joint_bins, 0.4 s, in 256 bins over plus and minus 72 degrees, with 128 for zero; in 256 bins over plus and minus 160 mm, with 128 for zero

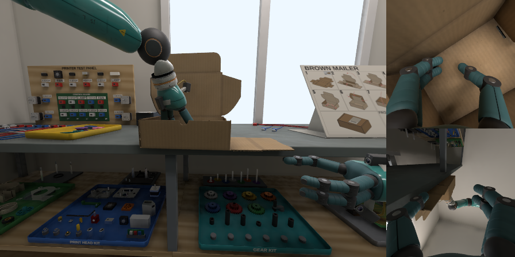R joints 27 61 -8 100 -30 55 -13, 469 -201 769, 25 97 -1, -96 25 -10, 86, tips 0 -52 145, 12 51 147, -12 51 147. L joints 137 56 -106 101 -96 49 -51, 619 52 822, 42 -21 -88, -62 -78 -11, 30, tips 0 23 145, 12 -23 146, -12 -25 147. Torso joints 316. Base. Head 2 8. Camera 178 3 897, 99 3 -14, 3 -100 0

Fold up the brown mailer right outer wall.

132 137 128 140 125 116 138 175 128 128 128 128 128 128 128 128 128 128 128 128 128 128 128 128 80 128 128 128 128 128 128 128 130 128 128 128 128 128 128 128
